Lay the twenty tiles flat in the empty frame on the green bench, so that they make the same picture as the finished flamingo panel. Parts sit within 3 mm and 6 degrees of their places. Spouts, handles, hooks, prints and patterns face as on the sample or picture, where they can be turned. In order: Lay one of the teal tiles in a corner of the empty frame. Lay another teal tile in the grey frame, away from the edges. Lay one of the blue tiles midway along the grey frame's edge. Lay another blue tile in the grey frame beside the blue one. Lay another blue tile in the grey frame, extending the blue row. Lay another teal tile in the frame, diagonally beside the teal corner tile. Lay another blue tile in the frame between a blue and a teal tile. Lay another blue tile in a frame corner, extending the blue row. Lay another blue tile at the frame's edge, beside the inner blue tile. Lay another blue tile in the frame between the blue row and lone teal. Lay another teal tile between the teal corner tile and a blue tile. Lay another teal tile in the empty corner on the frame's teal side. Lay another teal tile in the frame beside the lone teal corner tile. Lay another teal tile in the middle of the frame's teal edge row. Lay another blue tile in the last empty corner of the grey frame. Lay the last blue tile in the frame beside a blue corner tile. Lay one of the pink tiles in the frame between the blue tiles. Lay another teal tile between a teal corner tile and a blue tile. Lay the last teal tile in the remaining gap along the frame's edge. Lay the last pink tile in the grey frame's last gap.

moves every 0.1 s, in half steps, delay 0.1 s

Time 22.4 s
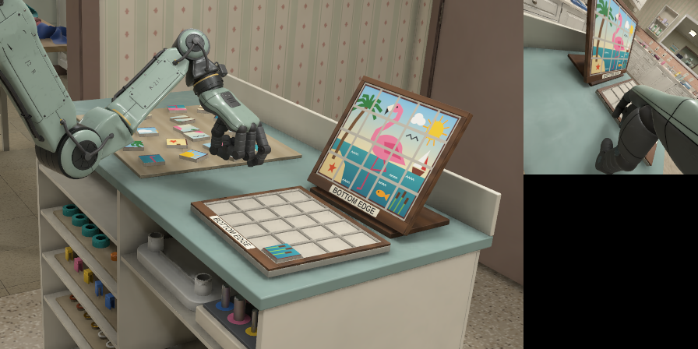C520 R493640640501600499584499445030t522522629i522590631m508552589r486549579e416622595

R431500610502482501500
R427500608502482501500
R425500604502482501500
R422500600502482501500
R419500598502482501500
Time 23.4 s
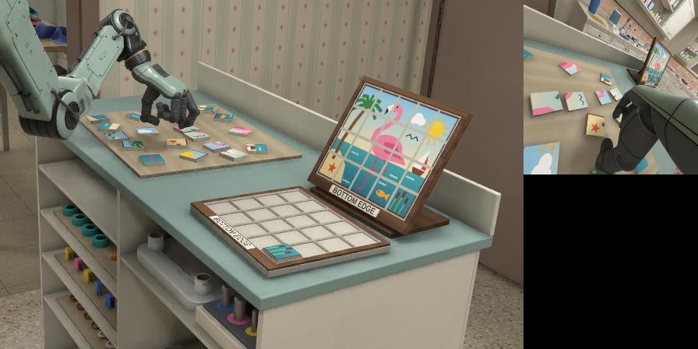C520 R448640695501600499597499477030t522522629i522590631m508552589r486549579e399611620

R398504579502484501500
R401508571502484501500
R403512563502484501500
R418514551502486501500
R435514538502490501500
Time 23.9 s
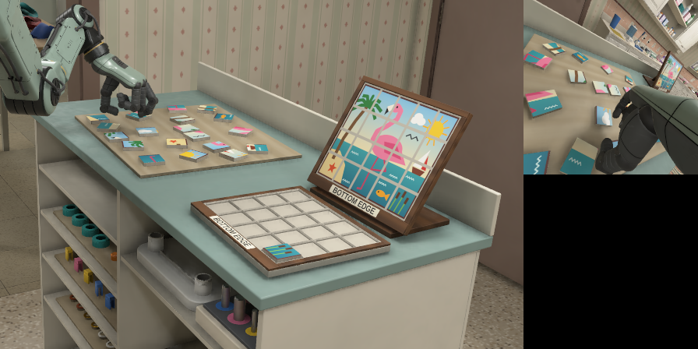C520 R420643714501600499600499491030t522522629i522590631m508552589r486549579e387603630

R458514523501494503500
R479510511
R492504505502498501500
hold
hold
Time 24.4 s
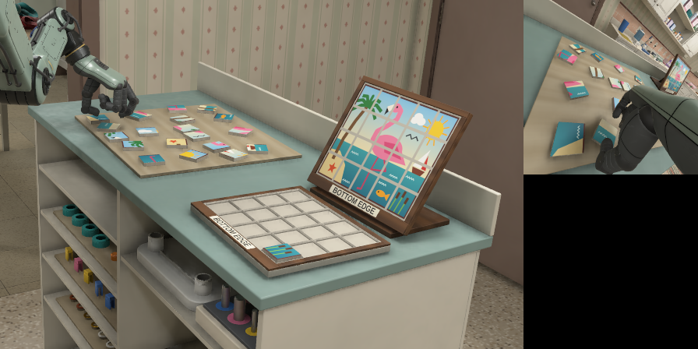C520 R412645719501600500600499496030t522522629i522590631m508552589r486549579e384602631

hold
hold
R501512498
R501522498
R502526501
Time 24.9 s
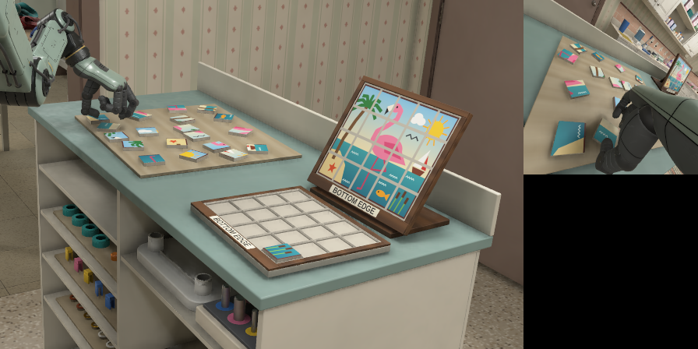C520 R412648719500600500600500495030t522522629i522590631m508552589r486549579e384602631

R502524501
R500518500
R500512500502500501500
hold
hold
